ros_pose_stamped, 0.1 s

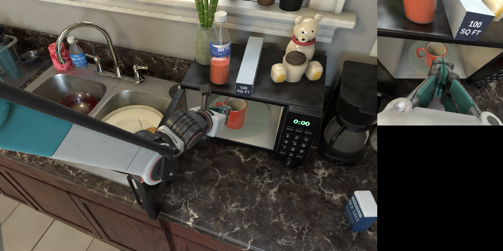R 359 -609 1119, 49 -67 -55, -80 -59 0, 0. Camera -177 -321 1742, 64 -21 -74, -38 -92 -7
pose: {position: {x: 0.3593, y: -0.6087, z: 1.1194}, orientation: {x: 0.787, y: -0.396, z: 0.422, w: 0.214}}
gripper: {position: 0.0000}

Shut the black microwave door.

pose: {position: {x: 0.3649, y: -0.5674, z: 1.1519}, orientation: {x: 0.785, y: -0.422, z: 0.399, w: 0.215}}
